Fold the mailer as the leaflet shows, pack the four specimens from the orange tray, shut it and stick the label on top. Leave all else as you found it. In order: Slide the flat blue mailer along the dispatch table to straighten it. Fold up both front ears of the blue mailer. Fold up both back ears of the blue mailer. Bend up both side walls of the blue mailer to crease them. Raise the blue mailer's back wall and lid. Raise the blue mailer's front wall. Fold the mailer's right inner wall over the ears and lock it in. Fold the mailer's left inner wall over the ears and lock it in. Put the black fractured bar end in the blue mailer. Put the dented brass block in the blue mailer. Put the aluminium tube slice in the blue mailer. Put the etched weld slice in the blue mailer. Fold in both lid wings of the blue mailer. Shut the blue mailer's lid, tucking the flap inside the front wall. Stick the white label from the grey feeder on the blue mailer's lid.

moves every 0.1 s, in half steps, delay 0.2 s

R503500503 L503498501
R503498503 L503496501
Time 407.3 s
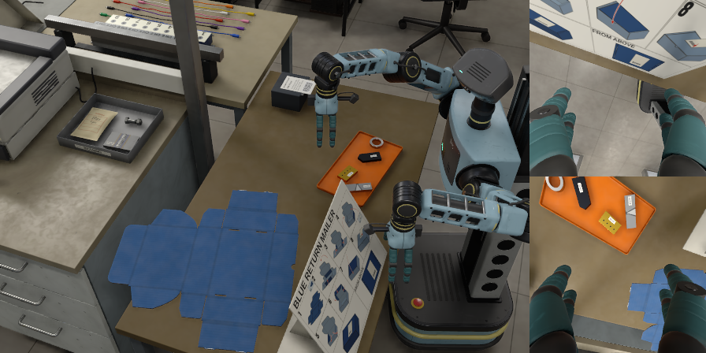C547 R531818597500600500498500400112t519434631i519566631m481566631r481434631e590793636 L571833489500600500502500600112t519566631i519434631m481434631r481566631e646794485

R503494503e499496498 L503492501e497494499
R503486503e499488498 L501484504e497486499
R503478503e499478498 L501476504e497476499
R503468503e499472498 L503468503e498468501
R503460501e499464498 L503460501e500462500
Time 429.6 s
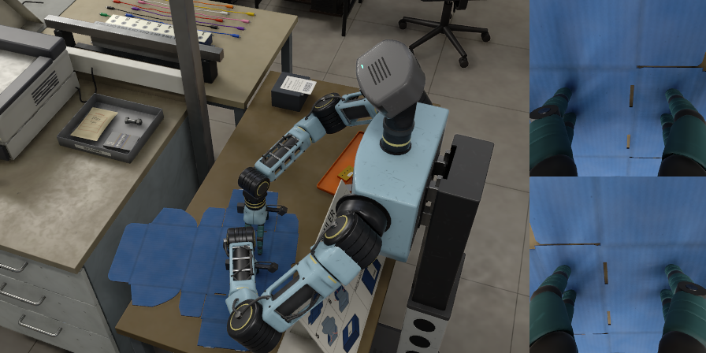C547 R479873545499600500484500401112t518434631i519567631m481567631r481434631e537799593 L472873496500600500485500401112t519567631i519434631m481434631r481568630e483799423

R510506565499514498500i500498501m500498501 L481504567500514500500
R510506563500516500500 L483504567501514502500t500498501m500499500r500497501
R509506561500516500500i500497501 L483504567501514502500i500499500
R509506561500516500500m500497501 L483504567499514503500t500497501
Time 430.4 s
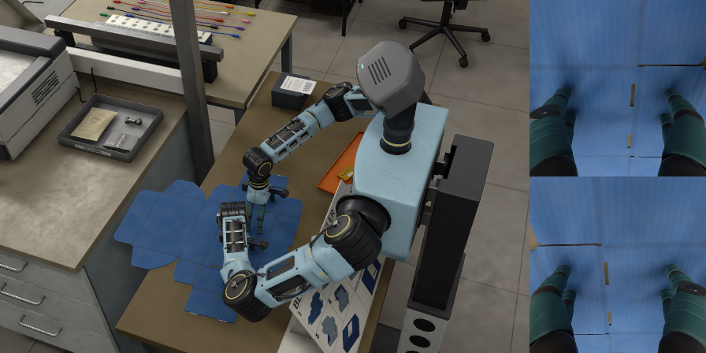C547 R482873564499600500469500405112t518433631i519567631m481567631r481433631e545797603 L466873517500600500469500405112t519566631i519433631m481434631r481566631e480801445

hold
Rm500497502 L499504509501502502500i500501500
Lt499499500
Lr500497501
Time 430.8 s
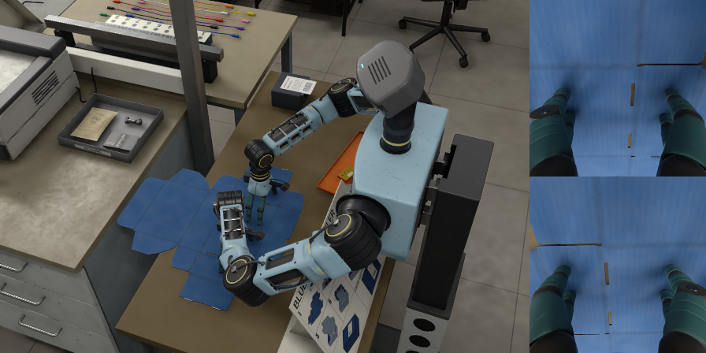C547 R482873570499600500465500407112t518434631i519567631m481566631r481434631e547796605 L465872523500600500465500406112t519565631i519433631m481433631r481566631e480801451

hold
R503490503t500512499i500486500m500487500r500512500 L499488503t500488500i500513500m500512500r500487500
R503462503i500487500m500488500e500480515 L499460503
R503448501r500512500 L501448502t500489500i500512500m500511500
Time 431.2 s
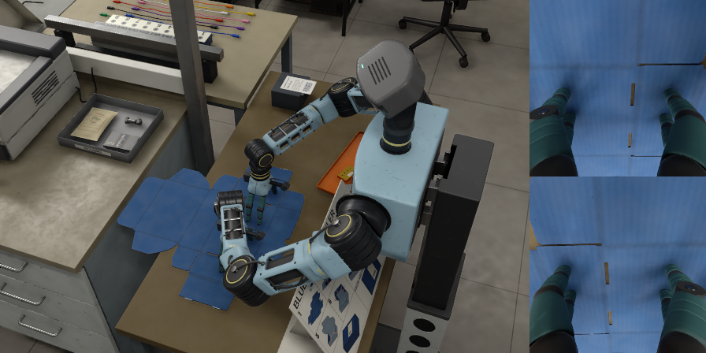C547 R482872570499600500464500407106t518439632i519561632m481561632r481438632e547796605 L464872524500600500464500407105t518560632i519438631m481438632r481561632e480801451

R504454500498502501500t500511499i500490499m500491499r500511499 L503456497t500489499i500511499m500510499r500491499
Rt500513500i500489499m500490499r500511499 L504474494502500499500t500489500i500512500m500511500r500490500
R506488500496500500500t500513501i500488500m500490500r500511500 L503488492504500499500t500488500i500512500m500511500r500489500
R508496503494500502500t500513500i500488500m500489499r500512500 L503494490506500498500t500488500i500513500m500512500r500489500
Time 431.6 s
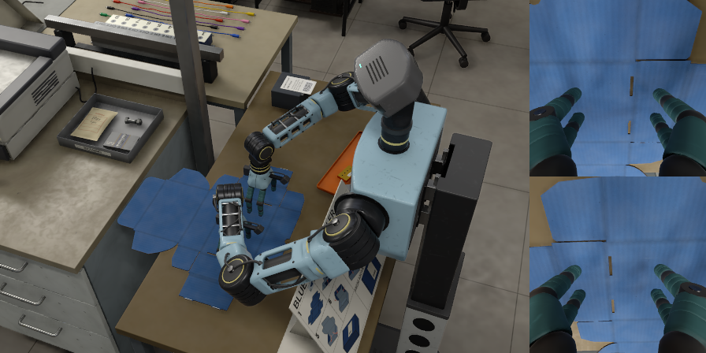C547 R483865571499600499464499407077t518454631i519548631m481549631r481452631e548793608 L464865524500600501464500407077t518546631i519452631m481451631r481548631e478799449

R509498507493500503500t500512500i500487500m500488500r500513500 L504498488507500497500t500488500i500512500m500511500r500489500
R514498508491500504500t500512500i500488500m500488500r500512500 L507498484509500496500t500488500i500512500m500511500r500489500
R516496507489500504500t500512500i500488500m500488500r500512500 L508498482511500496500t500488500i500512500m500512500r500489500
R519496510487500505500t500507500i500488500m500488500r500512500 L506498478515500494500t500493500i500512500m500512500r500488500e500496457
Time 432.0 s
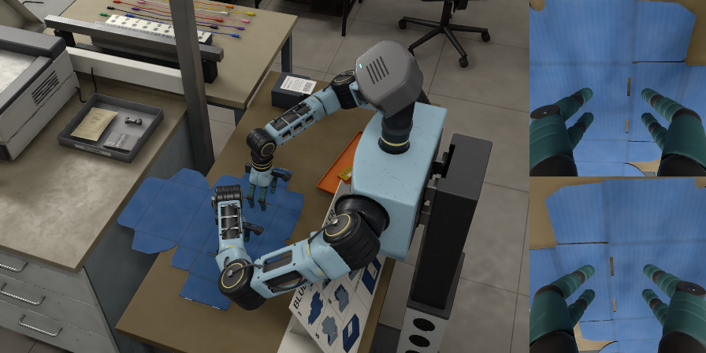C547 R484865572498600496464495407053t518467631i519536631m481538631r481464631e551792610 L465865522501600504464504407053t518533631i519464631m481462631r481538632e478799445

R520498512483498507500t500505500i500494500m500488500r500506500 L508498476517500493500t500495500i500505500m500512500r500488500
R523498515481498505500t500504500i500495500m500495500r500505500 L509498473519500493500t500496500i500505500m500506500r500494500
R524498516479500506500t500503500i500496500m500495500r500504500 L510498470520498492500t500499500i500501500
R526498518478500509500t500510497i500484496m500486496r500516496 L510498466522498491500t500489497i500517495m500515495r500485495
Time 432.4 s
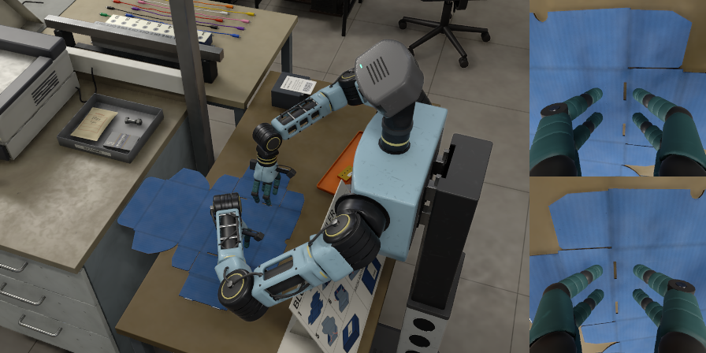C547 R487865573495599487465486408035t518475631i519527631m481526631r481473631e557791613 L466864519505599513465514407035t518525631i519473631m481474632r481526632e479799437

R529500519476500510500t500501500i500498500m500498500r500502500 L511498463525500492500t500499500i500503500m500503500r500498500
R531500520474498510500t500499500 L512500461527500492500t500493498i500510497m500511497r500488497
R534500521471498509500 L514500458528500489500t500504502i500495502m500495502r500505502
R536500525469500510500i500503501r500497501 L513500456530500488500t500503501m500496501r500504501
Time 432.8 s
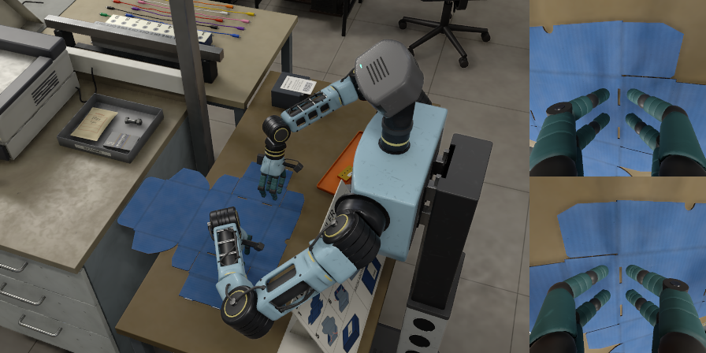C547 R491864576489596473466471410025t518479630i519520630m481520630r481480630e566790617 L468864513509596527466529410022t518520630i519481630m481481630r481519630e482799425

R536500527467500513500m500501500 L514500454533500487500
R539500528465500514500 L515502451536500488500
R541500527465498514500 L514500449538498487500
R543500528463498515500 L516502447538498487500
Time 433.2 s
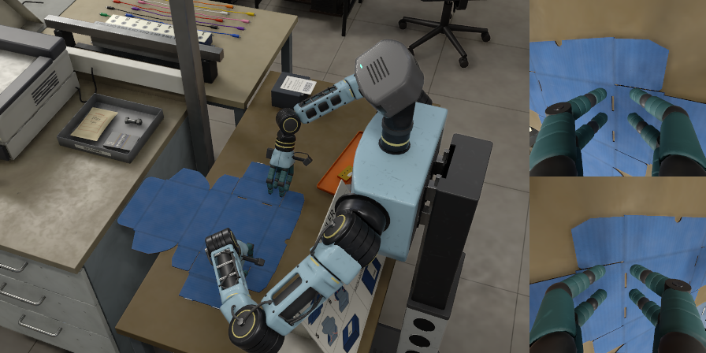C547 R497865580483588455469452418030t518477631i519523631m481523631r481477631e576787619 L470864506516588544469547417028t518523631i519478631m481478631r481522631e487797412

R545502532460500514500 L517502444540498486500
R547502533458500514500 L517502440541500484500
R547502533457500517500 L518502437543500483500
R541500529465500514500 L514502447536498488500
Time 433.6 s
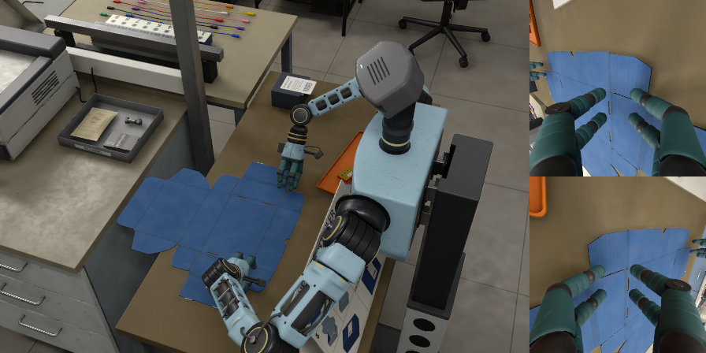C547 R505865585477574437474433431030t518477631i519523631m481523631r481477631e584786619 L473864497523574563475567430029t518523631i519477631m481477631r481523631e495793401

R526500516478500511500 L509500468523498493500
hold
R503500501 L501500497
hold
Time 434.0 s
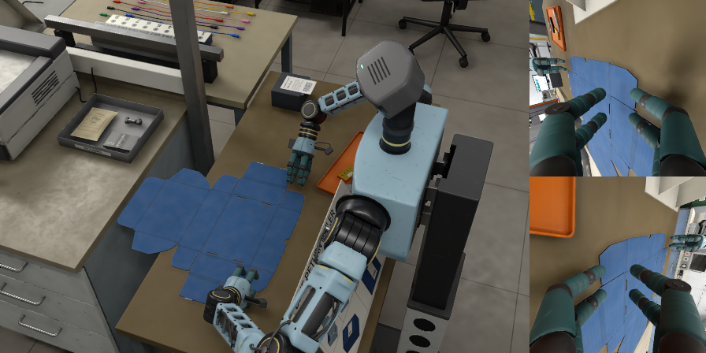C547 R510864588473562426479421442030t518477631i519523631m481523631r481477631e587787619 L474864491526562574479578442029t518523631i519477631m481477631r481523631e499792397

hold
hold
Le488488503
Le478478504
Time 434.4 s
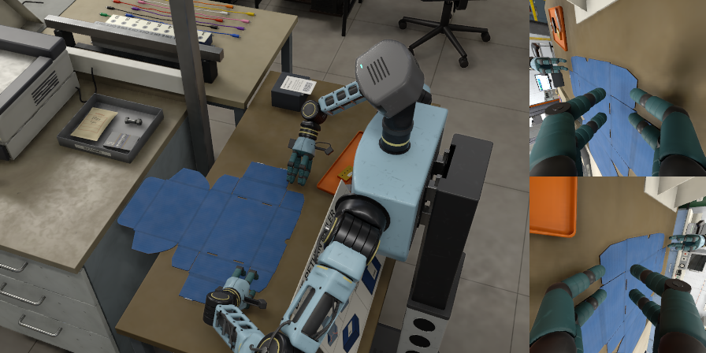C547 R509864588473562426479421442030t518477631i519523631m481523631r481477631e587787619 L474864491526562574479579442029t518523631i519477631m481477631r481523631e500792397

Le472470505
Le472470505
Le472470507
hold
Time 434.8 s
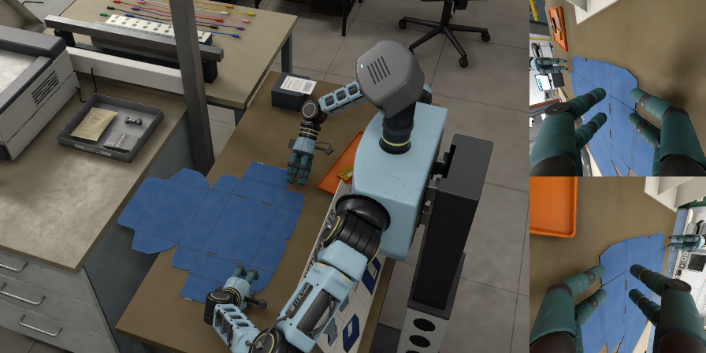C547 R509865588473562426479421442030t518477631i519523631m481523631r481477631e587787619 L474864491526562574479579442029t518523631i519477631m481477631r481523631e496788397

hold
hold
hold
R500498494499500498500
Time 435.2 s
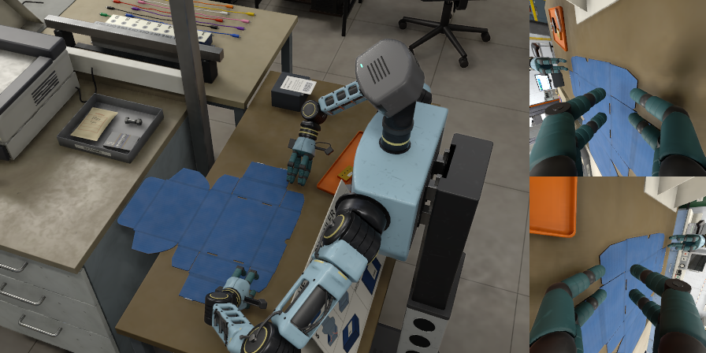C547 R510864588473562426479421442030t518477631i519523631m481523631r481477631e587787619 L474864491526562574479579442029t518523631i519477631m481477631r481523631e493785398

R500502489 L502504499501502502500
R499518487 L502520506
R500534489 L504536509e490520519
R500532494 L506532509
hold
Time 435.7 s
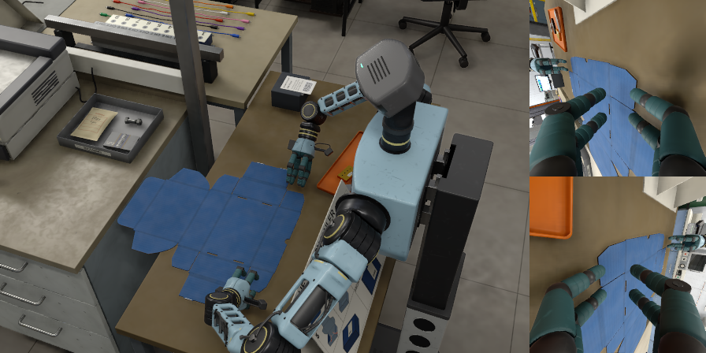C547 R509866587473562426479421442030t518477631i519523631m481523631r481477631e586789618 L474866491527562574478579442029t518523631i519477631m481477631r481523631e493787399

L502506499500500500500
Lt500501500
Lr500501500
R502500499t500499501 L502500499
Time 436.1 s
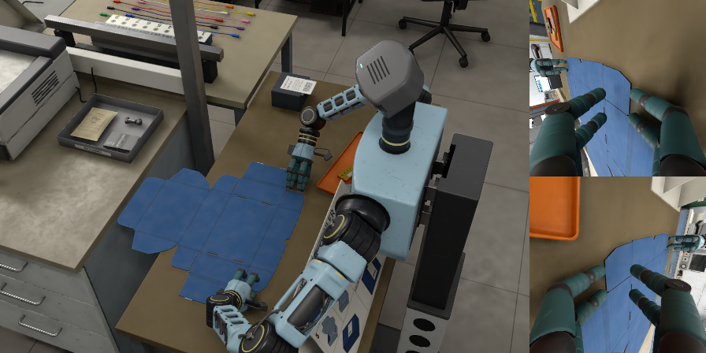C547 R509869586473562426479421442029t518478631i519523631m481523631r481478631e585791617 L475869492527562574478579442028t518522631i519477631m481477631r481522631e492788400

R501500497r500498500 L503500503t500502500r500502500
R499500492 L505498507t500503500
R497498488 L506498510
R496498484t500498500r500497500 L506498515t500503501r500502501
R495498483 L506498515r500502501
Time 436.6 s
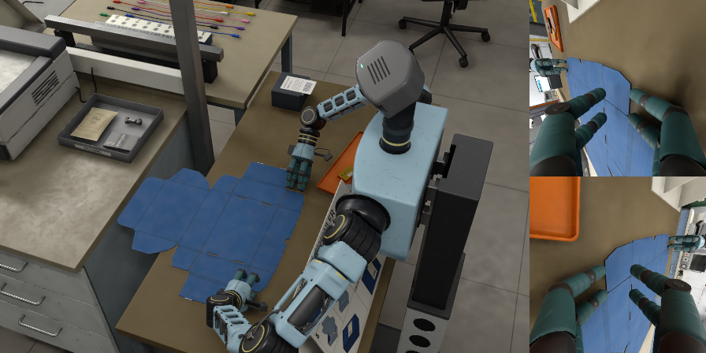C547 R509869586473562426479421442029t518478631i519523631m481523631r481478631e585791617 L475869493527562574479579442029t518523631i519477631m481477631r481523631e492788401

R495498483t500498500 L506498515
R497494486r500498501 L507496512
R497488488 L506490510
R498486490 L506486509
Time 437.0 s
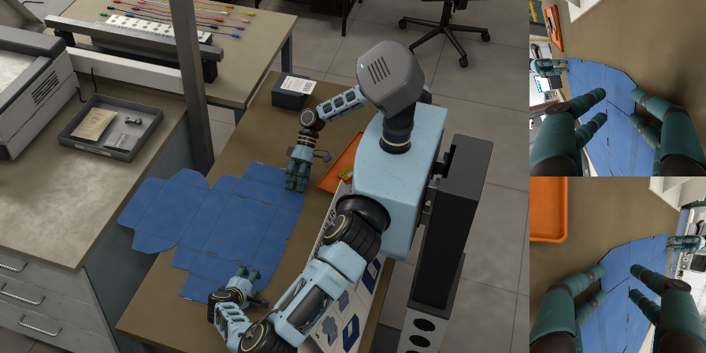C547 R508869584473562426478422442031t518475631i519523631m481523631r481476631e585791617 L476869495527562574478578442031t518524631i519477631m481477631r481524631e492788401

Rt500503500r500502500 Lt500498500r500498500
Rr500504500 Lr500495499
Rt500506500r500505500 Lt500495499r500494499
Rt500507499r500506499 Lt501494499r500493499
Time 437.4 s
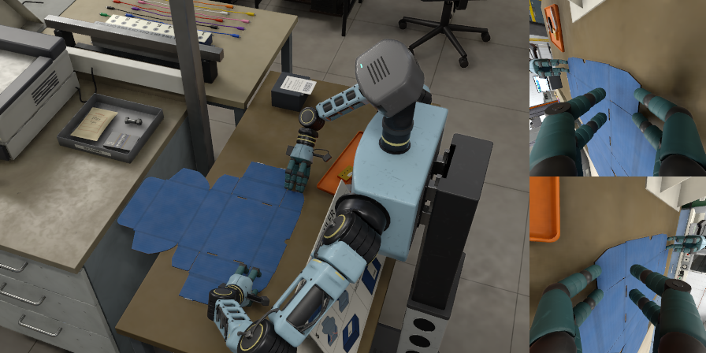C547 R508867583473563427478422441035t518472632i519523631m481523631r481472632e586790618 L476867495526562573478578441034t518528632i519477631m481477631r481528632e492788401

Rr500507499 Lt501493499r500493499
Rt501508499r500507499 Lr500492499
Rt501508499r500507499 Lt500493499
Rr500507499 Lt500493499r500492498
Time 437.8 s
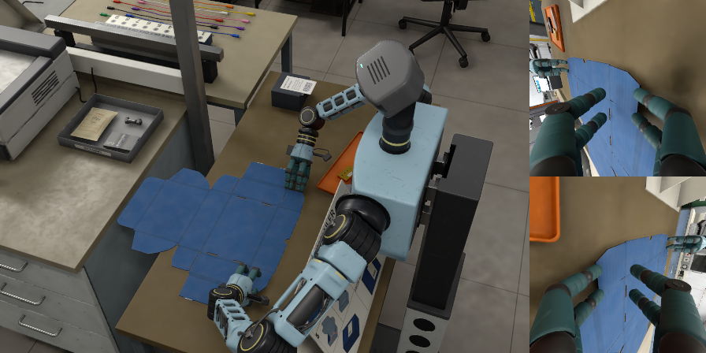C547 R508867584473563427478422441033t519474632i519523631m481523631r481474632e586789618 L476867495526563573478578441032t519526632i519477631m481477631r481526632e492787401

R498496490t500507498r500507499 L506496509t500492499r500492498
R497488488t500507498 L506488510r500492498
R496476484t500507498 L508476514
R496464478r500506499 L510462520t500493499r500493499
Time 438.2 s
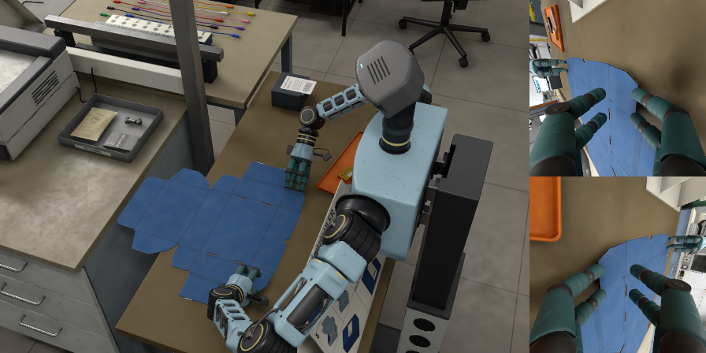C547 R508866584473563427478422441030t519477631i519523631m481523631r481477631e586789618 L476867495526563573478578441030t519524631i519477631m481477631r481524631e492787400

R493454471r500505499 L513454527
R489452461e498484507 L515450537
R487454456e494486507 L518454545t500495499
R485462452t499501501r500500501 L520460550t500498500
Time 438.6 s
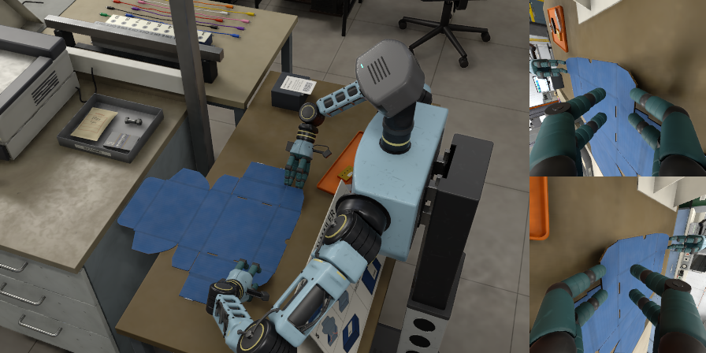C547 R507860582473563427478422441027t519480630i519523631m481523631r481480630e587785619 L476860496526563573478578441027t519520631i519477631m481477631r481520630e491784399

R485468450t499498502r500497502 L521466552t500502501r500502501
R483474446t499496502r500494502 L521474552t500505501r500505501
R482480445t500494502r500493502 L521480554t499507502r500507502
R482488443t500493502r500492502 L521488554t499508502r500508502e476508531
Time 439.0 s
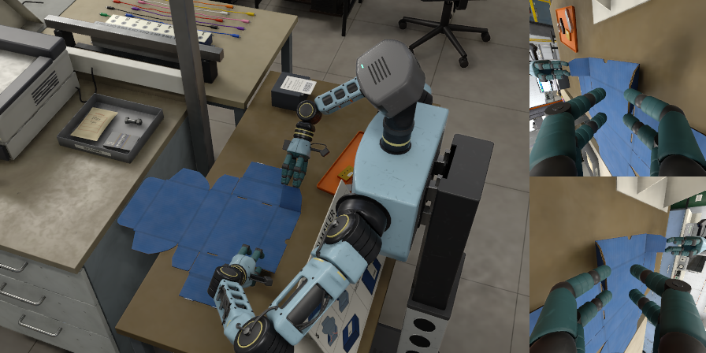C547 R505854575473562427478422442023t518484630i519523631m481523631r481484630e587784620 L479854504527562574478578442022t519515629i519477631m481477631r481515629e489784401

R482496443t500492502r500491502 L522494556t499508502r500508502
R482504443t500491502r500490502 L522504556t500509502r500509502
R482514445t500491502r500490502 L521514554t500509502r500509502
R483522446t500491502r500490502 L521524552t500509502r500509502
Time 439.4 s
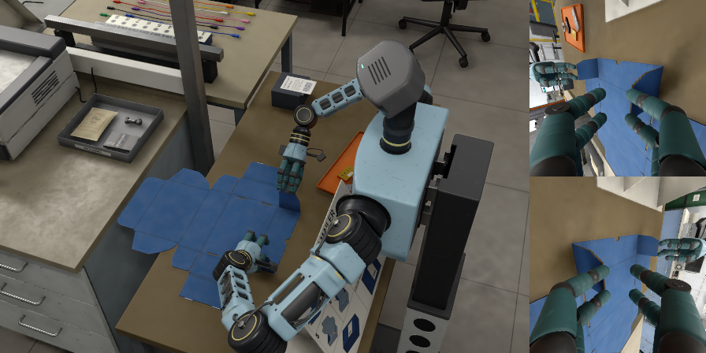C547 R501851565473562426479421442025t518482630i519523631m481523631r481482630e584786619 L483851513527562574478579442025t518518630i519477631m481477631r481518630e485785406

R485530450t500490502r500489502 L519532548t500510502r500510502
R486536454r500492501 L518538545t500507501
R488540459t500496500r500501500 L515538539t500498500r500505500
R491542467t500499499r500505499 L514542529t500496499
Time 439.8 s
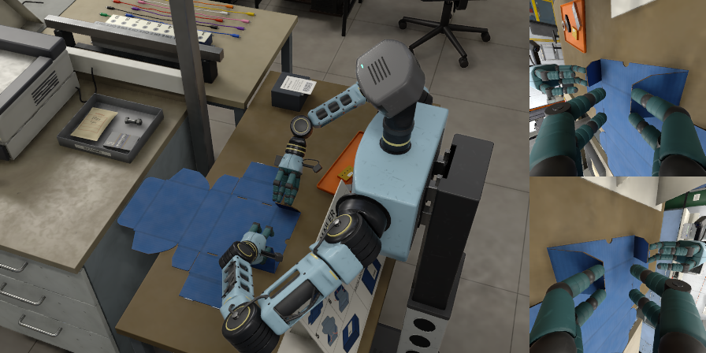C547 R498855557473562426478421442034t518473632i519523631m481523631r481473632e580792617 L486855522527562574479579442034t518527632i519477631m481477631r481526632e482790414

R494542474t500501499 L511542523t500496499r500501500
R497540482t500502499e480522487 L508540516r500499500
R497534486t500503500 L506534510r500498500e500516522
R499522492500500500500t500503500 Lr500497500
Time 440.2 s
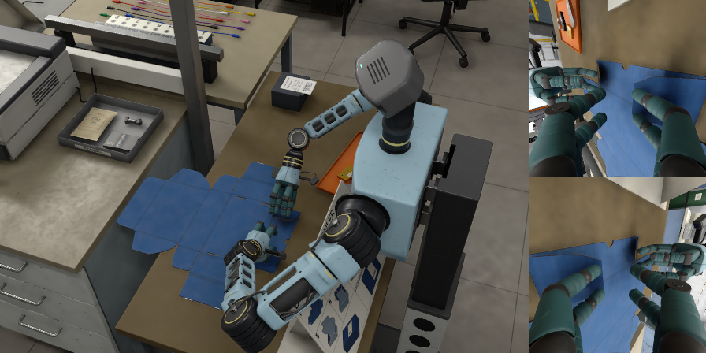C547 R496862551473561426479421442035t518472631i519523631m481523631r481476631e577796614 L488862527527561574478579442030t518524631i519477631m481477631r481528632e482795419

Rt500503500 Lr500497499
Lr500498500
R502500499
Rt501501500
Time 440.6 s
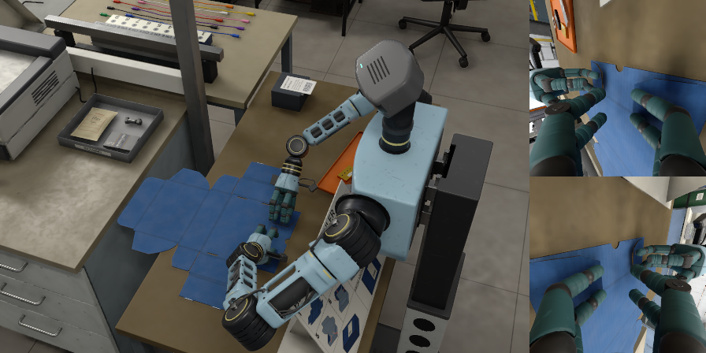C547 R496866550473561426479421442030t518477631i519523631m481523631r481477631e575798614 L488866528527562574479579442030t518523631i519477631m481477631r481523631e482796421

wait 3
Rt499500500
hold
hold
R503478501 L501478497
R504456505 L499458492
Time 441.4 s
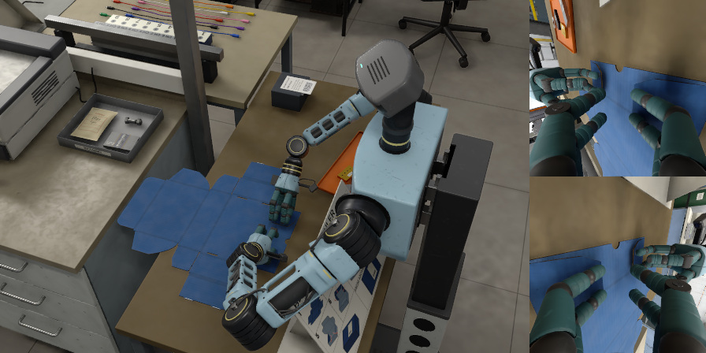C547 R496866550473561426479421442029t518477631i519523631m481523631r481477631e575797614 L488866528527562574479579442030t518523631i519477631m481477631r481523631e482796421

R506440515 L495442483
R510436526 L492436473
R515436537 L486434460
R519436548 L485436450
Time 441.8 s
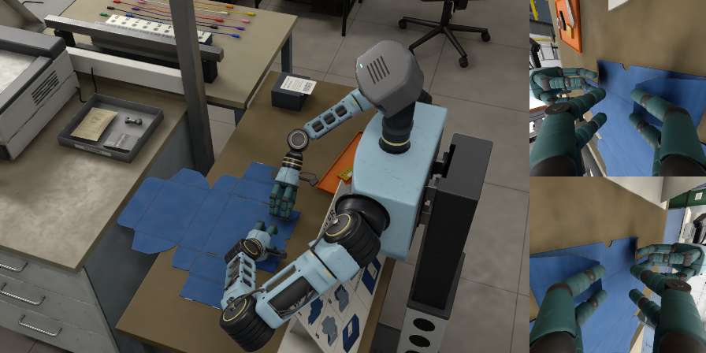C547 R497858553473562426478421442029t518477631i519523631m481523631r481477631e578793616 L487858526527562574479579442030t518523631i519477631m481477631r481523631e481791417

R521440554 L482440443
R519446559 L479446442
R507466566500504500500 L465466443500496500500
R486486579502512499500 L441486448500488500500
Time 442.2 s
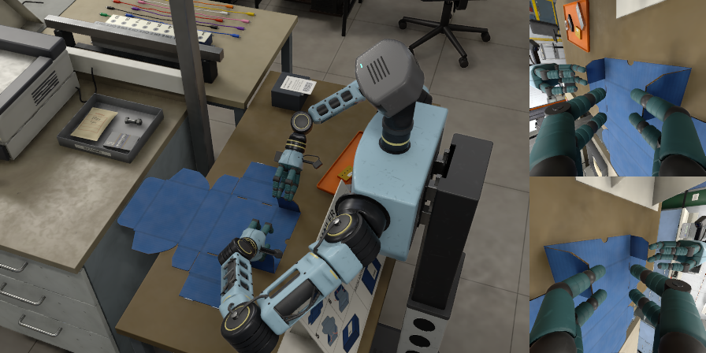C547 R500847562473562426478421442029t518477631i519523631m481523631r481477631e584785620 L484848517526562574479579442030t518523631i519477631m481477631r481523631e484784407

R451504594501524497500 L405504456497476499500e507484484
R421514606503534497500 L373512466496466500500
R399520611505540496500e455518494 L351518477494460500500
R392524607506544498500 L347522483494458500500
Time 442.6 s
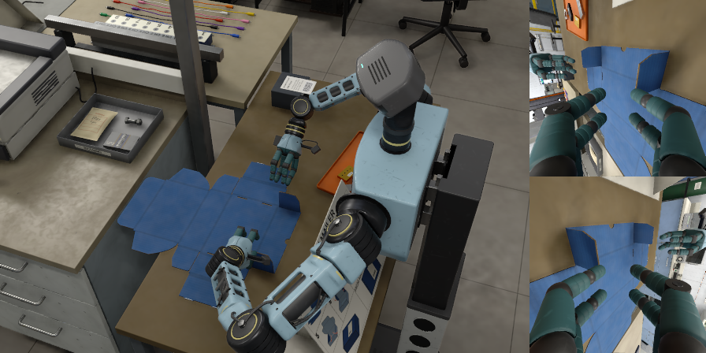C547 R494847577466563430471422444029t518477631i519523631m481523631r481477631e583784620 L469847509518563576485578439030t518523631i519477631m481477631r481523631e486781403

R394528597506542498500 L356528488494458500500
R401534588506540498500 L368534492494460502500
R407544580507538497500 L377542495494462502500
R408552573507536497500 L382550499494464502500e473526558
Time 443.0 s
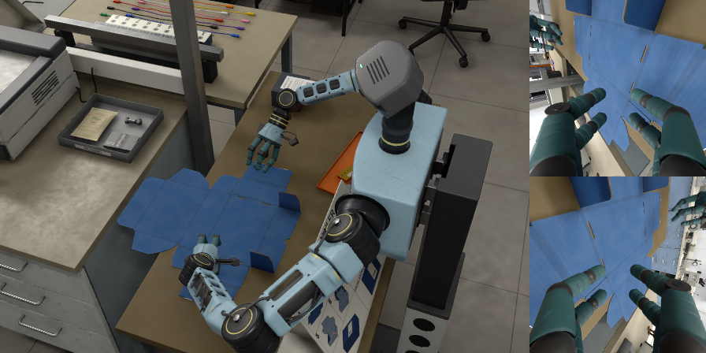C547 R476851594452565441457424451029t518477631i519523631m481523631r481477631e574789618 L444851508501565576501576435030t518523631i519477631m481477631r481523631e483783408

R408560566507536497500 L386558504494464502500e473530569
R413562558506534498500 L393560508494466502500e474534577
R438546539506524498500 L427546505496476501500e484526558
R469526519504514499500
